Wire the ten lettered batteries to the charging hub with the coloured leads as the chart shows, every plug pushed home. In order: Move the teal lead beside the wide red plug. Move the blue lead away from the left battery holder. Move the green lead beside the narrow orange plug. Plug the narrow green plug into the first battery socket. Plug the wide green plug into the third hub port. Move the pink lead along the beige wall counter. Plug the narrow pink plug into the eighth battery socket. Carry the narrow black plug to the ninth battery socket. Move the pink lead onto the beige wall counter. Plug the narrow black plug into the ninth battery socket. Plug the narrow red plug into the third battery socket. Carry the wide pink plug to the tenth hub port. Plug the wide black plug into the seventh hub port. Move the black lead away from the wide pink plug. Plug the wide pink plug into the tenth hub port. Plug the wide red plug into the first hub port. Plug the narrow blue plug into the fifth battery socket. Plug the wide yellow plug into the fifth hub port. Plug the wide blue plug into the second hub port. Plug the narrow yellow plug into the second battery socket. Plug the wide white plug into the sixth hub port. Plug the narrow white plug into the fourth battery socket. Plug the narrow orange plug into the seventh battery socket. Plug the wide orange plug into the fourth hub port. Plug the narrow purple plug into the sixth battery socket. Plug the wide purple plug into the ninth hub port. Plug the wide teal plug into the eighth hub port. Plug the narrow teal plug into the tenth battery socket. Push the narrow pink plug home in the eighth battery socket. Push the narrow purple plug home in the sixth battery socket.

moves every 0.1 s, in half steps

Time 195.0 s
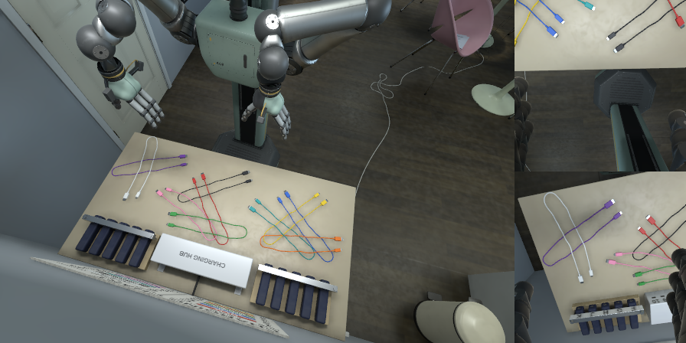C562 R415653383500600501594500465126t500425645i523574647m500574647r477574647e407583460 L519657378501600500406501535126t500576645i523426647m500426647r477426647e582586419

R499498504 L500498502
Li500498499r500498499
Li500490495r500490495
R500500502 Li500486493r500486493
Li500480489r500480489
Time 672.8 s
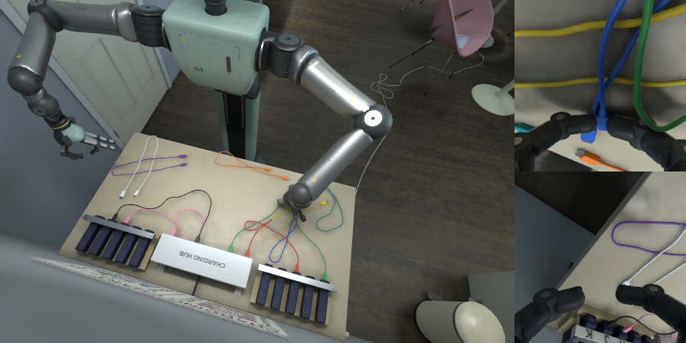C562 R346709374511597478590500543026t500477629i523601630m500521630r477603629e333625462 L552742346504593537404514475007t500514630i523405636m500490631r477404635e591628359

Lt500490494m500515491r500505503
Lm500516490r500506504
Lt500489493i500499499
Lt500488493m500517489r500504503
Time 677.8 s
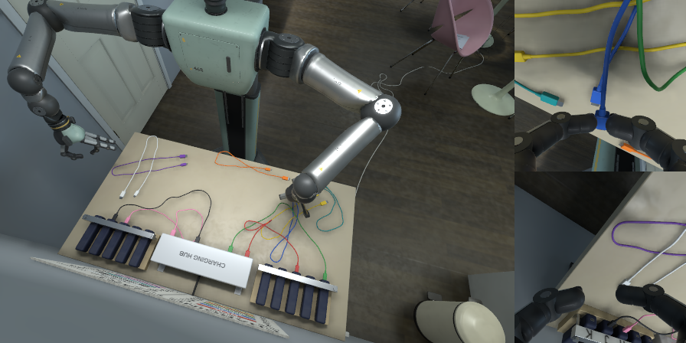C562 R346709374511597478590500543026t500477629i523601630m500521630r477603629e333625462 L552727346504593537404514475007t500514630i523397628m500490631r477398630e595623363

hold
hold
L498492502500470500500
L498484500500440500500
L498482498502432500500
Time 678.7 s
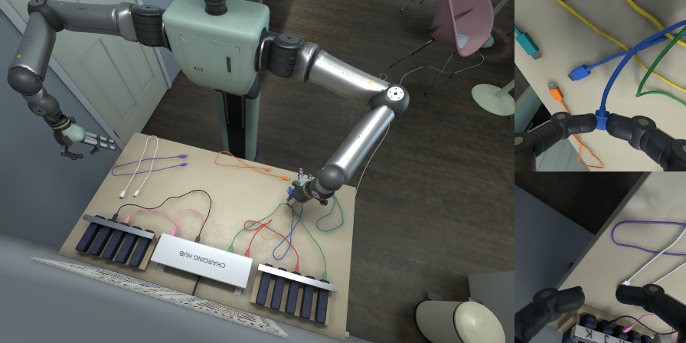C562 R346709374511597478590500543026t500477629i523601630m500521630r477603629e333625462 L550722344476593529453515413007t500514630i523397628m500490631r477398630e606626377

L494482485500432500500
L495482483500432502500
L495482481500430502500
L493482479500430500500
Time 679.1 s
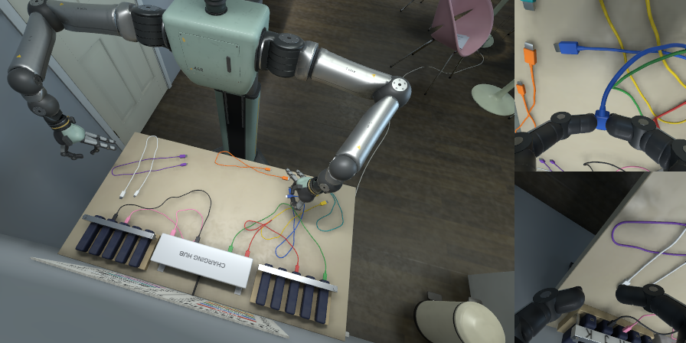C562 R346709374511597478590500543026t500477629i523601630m500521630r477603629e333625462 L548718339465593513503515401007t500514630i523397628m500490631r477398630e612628387

L493482479500430500500
L494486475500432500500
L493486469500432502500
L490488460500430502500
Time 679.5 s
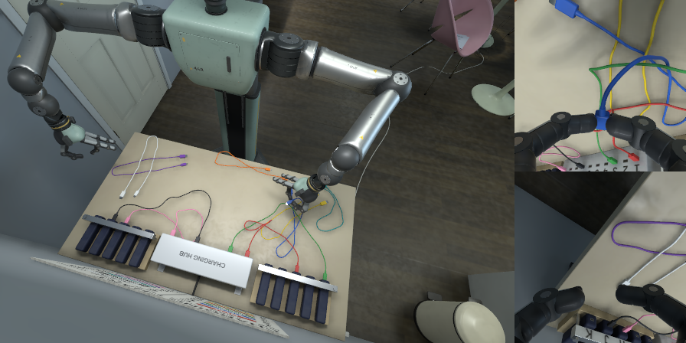C562 R346709374511597478590500543026t500477629i523601630m500521630r477603629e333625462 L546716332463593494552515416007t500514630i523397628m500490631r477398630e615629394

L491490454500430502500
L489492452500432500500
L488494446500432500500
Re502500498 L480498430498440500500e474484443
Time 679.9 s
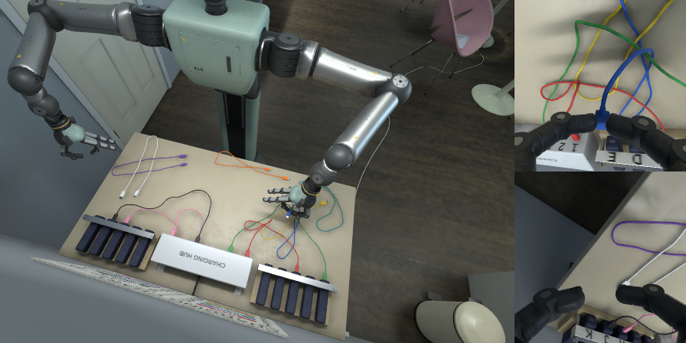C562 R346709374511597478590500543026t500477629i523601630m500521630r477603629e333625462 L543715320471593477587515453007t500514630i523397628m500490631r477398630e613628390

Re502500498 L474504419498452502500e463478423
L468510416500472500500
L468518422500488500500
L470528443496496499500
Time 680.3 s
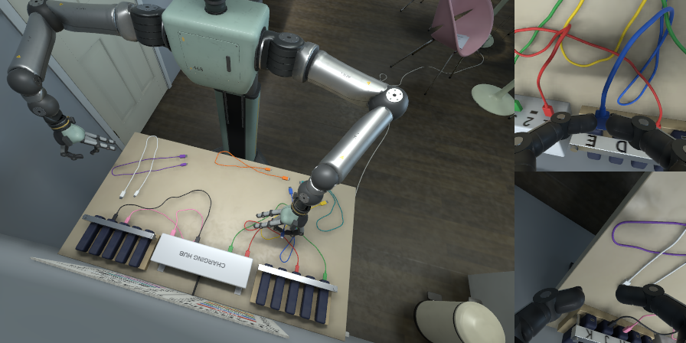C562 R346710374511597478590500543026t500477629i523601630m500521630r477603629e333625462 L536718301476593472594515469007t500514630i523397628m500490631r477398630e604625374

L474540462494498501500
L470558461490500500500e459516451
L465570450486500498500e452520446
L473554451488498498500e456518455
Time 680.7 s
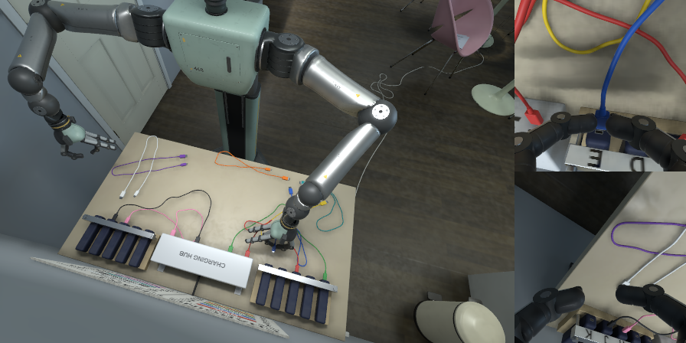C562 R346709374511597478590500543026t500477629i523601630m500521630r477603629e333626463 L529731291477591465594512469007t500514630i523397628m500490631r477398630e595628363

L485528463e468514471
L495508481496500499500
hold
hold
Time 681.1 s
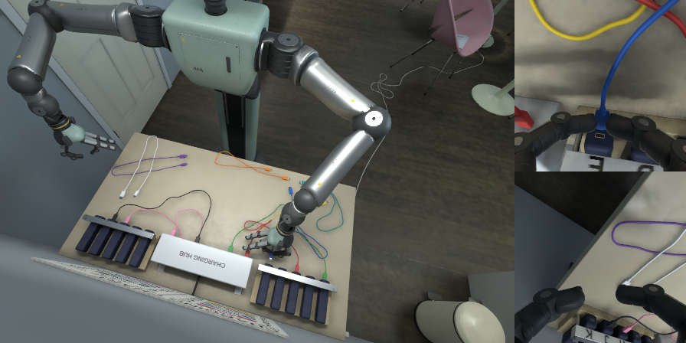C562 R346709374511597478590500543026t500477629i523601630m500521630r477603629e333626463 L528733287478590463595511469007t500514630i523397628m500490631r477398630e591630360

hold
hold
L497500493
L494502487500500502500
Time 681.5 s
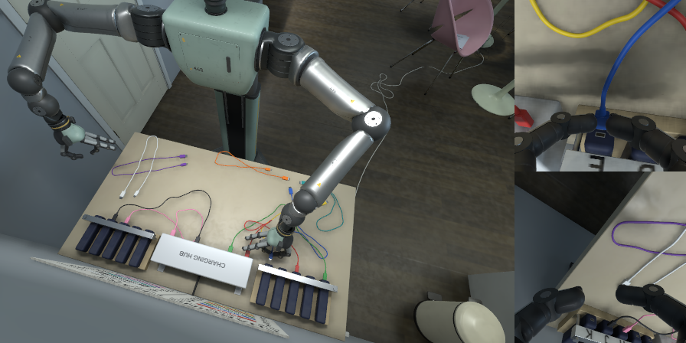C562 R346709374511597478590500543026t500477629i523601630m500521630r477603629e333626462 L527733286477590463594511469007t500514630i523397628m500490631r477398630e590630359

L494500487
L498498488
L498498490
L499498492
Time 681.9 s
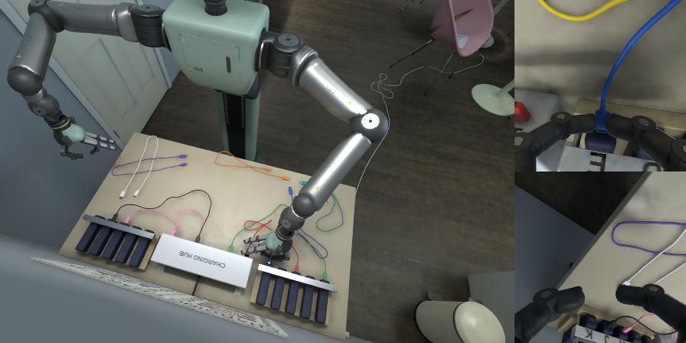C562 R346709374511597478590500543026t500477629i523601630m500521630r477603629e333626463 L527733283477590463594511469007t500514630i523397628m500490631r477398630e588630358

L499498496
L498500498500500500500
L501500496
L503498494
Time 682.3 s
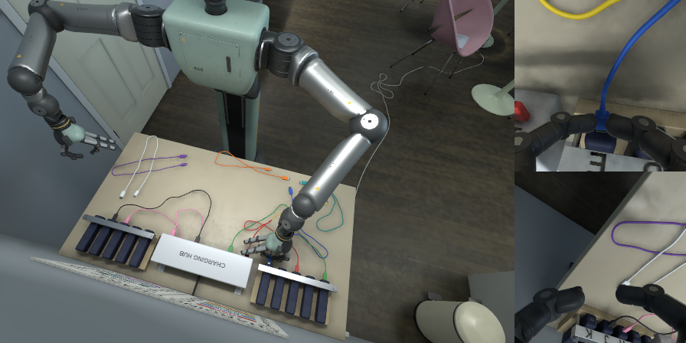C562 R346709374511597478590500543026t500477629i523601630m500521630r477603629e333626462 L527734283477590463594511469007t500514630i523397628m500490631r477398630e588630357

L501498492500502500500
L498498488
L497496481500502500500
L495496479
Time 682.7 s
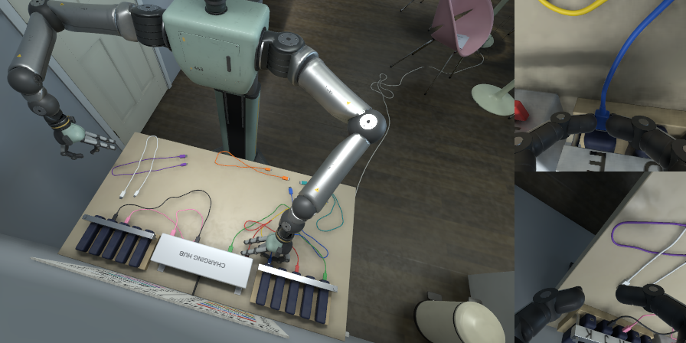C562 R346709374511597478590500543026t500477629i523601630m500521630r477603629e333626462 L527734282477591465594511467007t500514630i523397628m500489631r477398630e587630356

L495496479
L495496483
Lr500495495
L496496485
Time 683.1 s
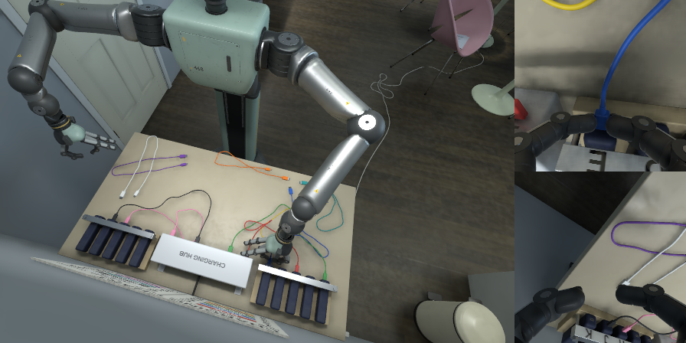C562 R346709374511597478590500543026t500477629i523601630m500521630r477603629e333626462 L526734281477591465594511467007t500514630i523397628m500489631r477396628e586631356

L498496488
L497496491
Lr500499499
L497496491
hold
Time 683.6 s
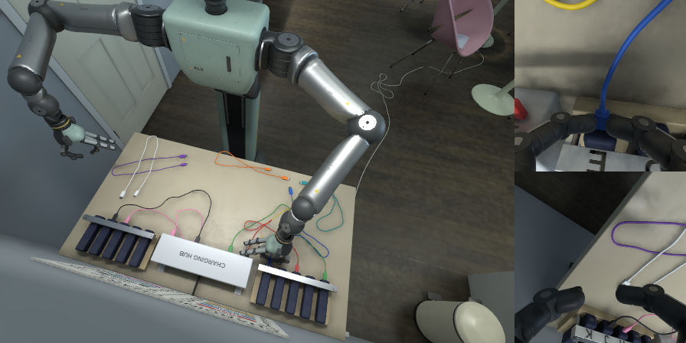C562 R346709374511597478590500543026t500477629i523601630m500521630r477603629e333626462 L526734281477591464594511467007t500514630i523397628m500489631r477393625e586631356

hold
L499496496t500495497m500508496r500501501
L498496498t500500499m500501500r500500501
Lt500501500m500499500
L500492498t500501500
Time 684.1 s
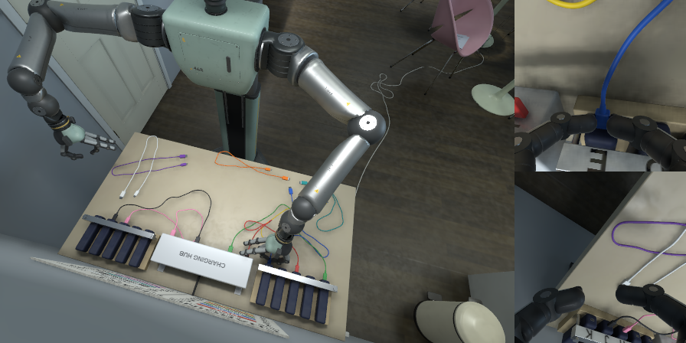C562 R346710374511597478590500543026t500477629i523601630m500521630r477603629e333626462 L526733281477590464594511467008t500515630i523397628m500489631r477394625e586630356

L500468500498496500500t500501500m500498500r500498498
L505442505498488500500t500502500m500498500r500497497
Re503500496 L524432528500466500500t500505500m500494500r500499500e527470522
L548438554502444500500t500508500m500491500r500502503e536472532
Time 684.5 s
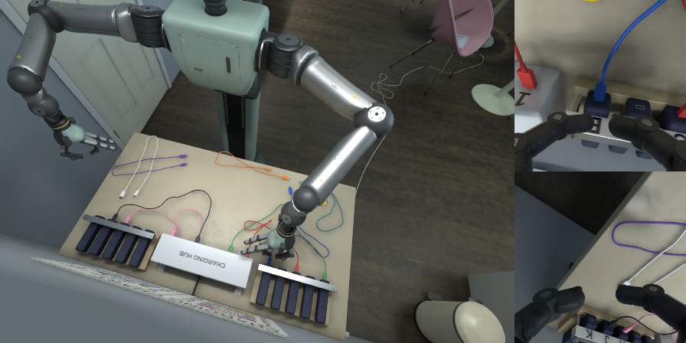C562 R346710374511597478590500543026t500477629i523601630m500521630r477603629e333626463 L530722285484590460598511484014t500517630i523397628m500486631r477392624e590626359

L562460568500430498500t500506500r500504504e533486533
L568488573500426498500i500501501r500504504e523498522
L566502569502426498500t500501499e509500509
L563502564502424498500e497498495
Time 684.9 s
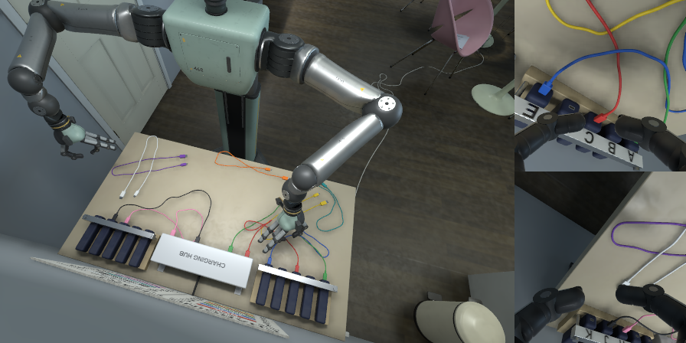C562 R346709374511597478590500543026t500477629i523601630m500521630r477603629e333626462 L545719300508590458592510539025t500522629i523397629m500479631r477396628e597625366

L559500562502424498500r500501501e488496486
L559502564502424498500r500501501e486498486
L559502564505426497500e481492481
L561504564505424497500e477480478
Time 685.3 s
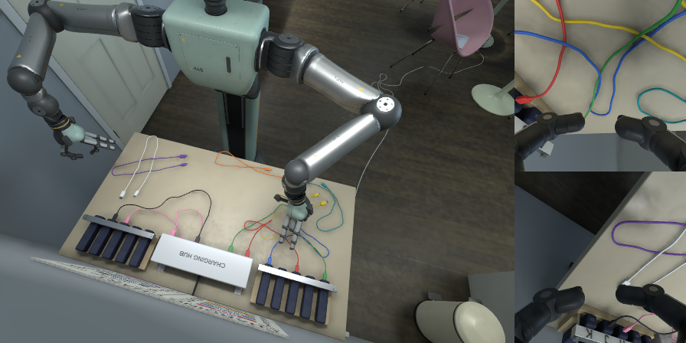C562 R346709374511597478590500543026t500477629i523601630m500521630r477603629e333626462 L558719313530591470557508582025t500522628i523398629m500479631r477397629e595624364

L565506565504422499500e486476488
L569510567504424499500e494476497
L574518574504424499500e505484507
L577528577504428499500e516498517
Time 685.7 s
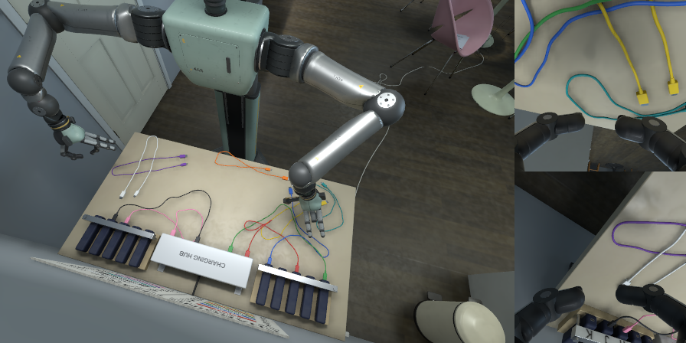C562 R346710374511597478590500543026t500477629i523601630m500521630r477603629e333626462 L574722328542591493503506600025t500522629i523398629m500479631r477397629e595619364

L572540570502442500500e523514524
L562548560502460500500
L542548543502480500500
L523540524
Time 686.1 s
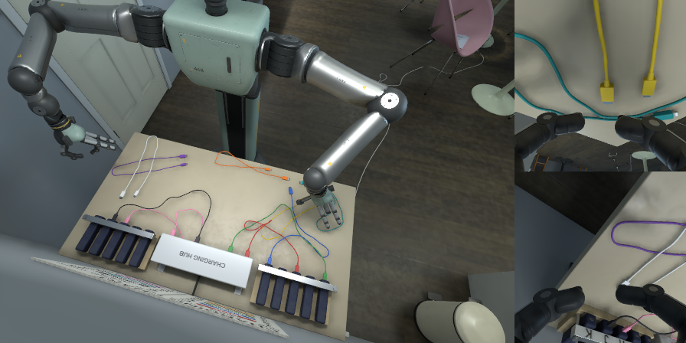C562 R346709374511597478590500543026t500477629i523601630m500521630r477603629e333626462 L585732339542591505478505597025t500522629i523398629m500479631r477397629e601623370

L509522509
hold
hold
hold
hold
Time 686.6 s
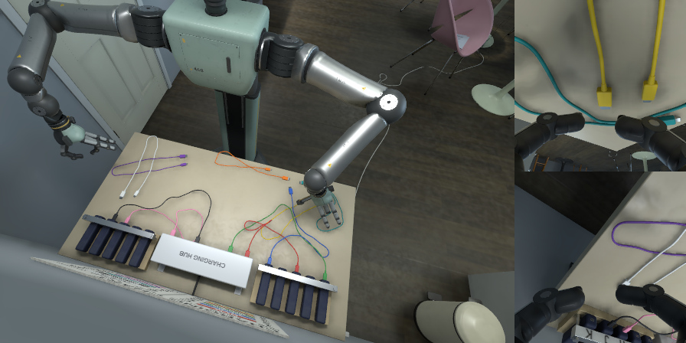C562 R346709374511597478590500543026t500477629i523601630m500521630r477603629e333626462 L586734340542591505478505597025t500522629i523398629m500479631r477397629e601624370

hold
L498500500
hold
hold
hold
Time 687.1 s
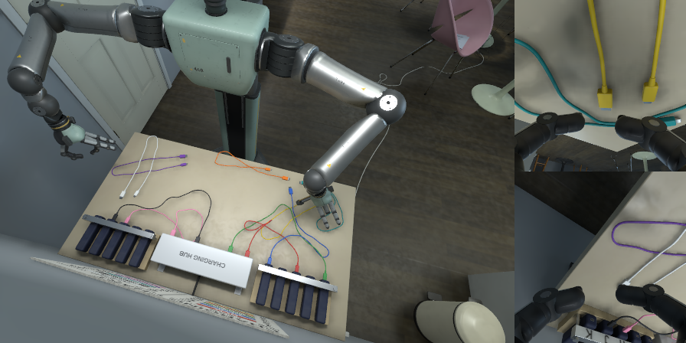C562 R346709374511597478590500543026t500477629i523601630m500521630r477603629e333626462 L586734340542591505478505597025t500522629i523398629m500479631r477397629e601624370

L501510504
L503522507500502498500
L503528505e495520491
L502530502e500528498
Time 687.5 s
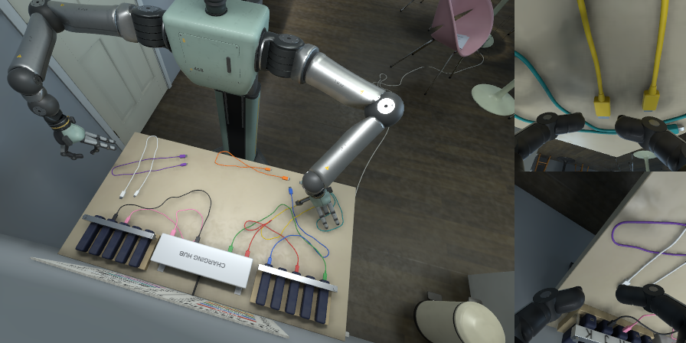C562 R346709374511597478590500543026t500477629i523601630m500521630r477603629e333626462 L586738340543590505479504598025t500522629i523398629m500479631r477397629e600627369

L502524502e500520498
L502512502e497506495
hold
L502502502
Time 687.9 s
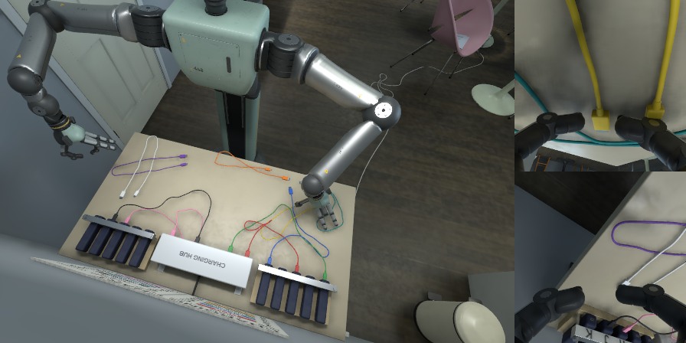C562 R346709374511597478590500543026t500477629i523601630m500521630r477603629e333626462 L586742340543590505479504598025t500522628i523398629m500479631r477397629e600629369

hold
Lt500501501
Lt500499501m500502500
L502504500t500495501m500506500
L504504501
L504504499m500506499
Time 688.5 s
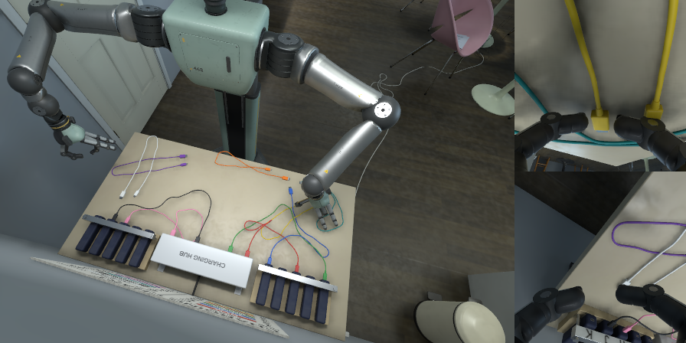C562 R346710374511597478590500543026t500477629i523601630m500521630r477603629e333626462 L586742341542590506479504598020t500520629i523398629m500483631r477397629e600629369

Lt500496500m500506500
Lt500496500m500506500
L504506499t500495499m500505500
Lt500495499m500501499
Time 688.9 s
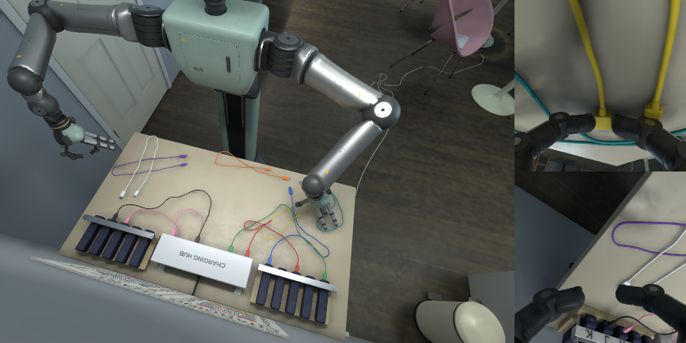C562 R346710374511597478590500543026t500477629i523601630m500521630r477603629e333626462 L586741340542590506479503598012t500518630i523398629m500489631r477397629e600629369

Lt500495499
Lt500497498m500506497
Li500503502r500502502
Li500503503m500507497r500503502
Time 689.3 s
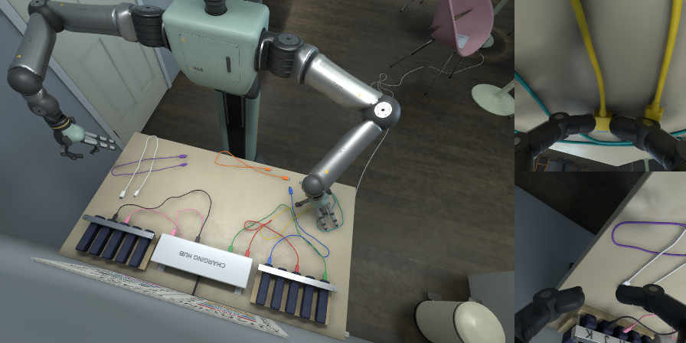C562 R346710374511597478590500543026t500477629i523601630m500521630r477603629e333626462 L586742340542590506479504598011t500517629i523398630m500489630r477397629e600629369

Lt500496498i500504504m500507497r500503503
Li500505504m500508497r500503502
Lt500495497i500503502m500508496r500505504
hold
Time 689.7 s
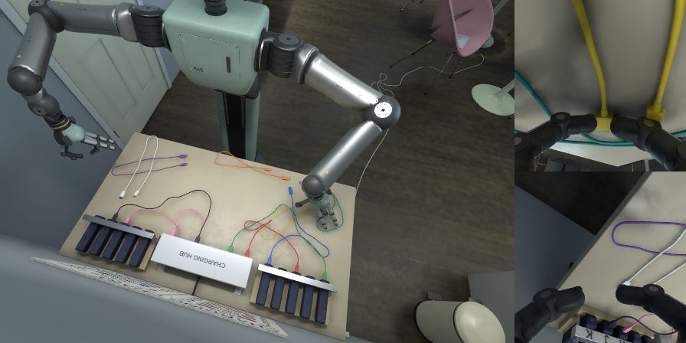C562 R346710374511597478590500543026t500477629i523601630m500521630r477603629e333626462 L586742340542590505479504598011t500518629i523402633m500490630r477402633e600629369

L502502502t500493497i500504503m500510495r500505504
L502500502i500505504m500511495
L502498502
L502496502t500491496i500506504m500512493r500502501
